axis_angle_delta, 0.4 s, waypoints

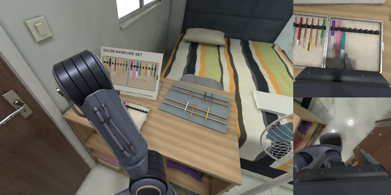R 240 -259 322, 0 0 -100, 0 -100 0, 110. L 53 588 25, 28 30 -91, 72 -70 -1, 11. Base. Head 67 44. Camera 1 76 660, 28 66 -70, 92 -39 0

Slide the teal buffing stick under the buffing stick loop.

right position: 0.0 0.0 0.0; rotation: 0.32 0.95 0.01 0.1
left position: 0.7 0.8 0.0; gripper: 0.0
